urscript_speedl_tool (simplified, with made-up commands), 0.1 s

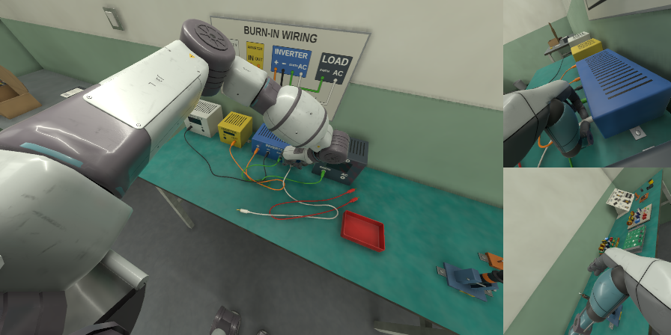R 591 321 -97, -2 19 98, 99 12 -1, 119, tips 21 -14 152, 30 130 154, 6 130 155. L 183 589 495, 7 98 17, 92 0 -40, 0, tips 24 -46 133, 27 -71 136, 9 -56 78. Base. Head 26 51. Camera 624, 0 77 63, 100 0 0

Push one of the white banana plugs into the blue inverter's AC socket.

right: speedl(in_tool([0.000, 0.000, 0.000, 0.00, 0.00, 0.00]), a=5)
right: rq_move(0)
right: set_thumb([0.000, 0.000, 0.000])
right: set_index([0.000, 0.000, 0.000])
right: set_middle([0.000, 0.000, 0.000])
left: speedl(in_tool([0.017, 0.005, 0.002, 0.00, 0.00, 0.00]), a=5)
left: rq_move(255)
left: set_thumb([0.000, 0.000, 0.000])
left: set_index([0.000, 0.000, 0.000])
left: set_middle([0.000, 0.000, 0.000])
set_base([0.000, 0.000, 0.00])
set_head([0.00, 0.00])
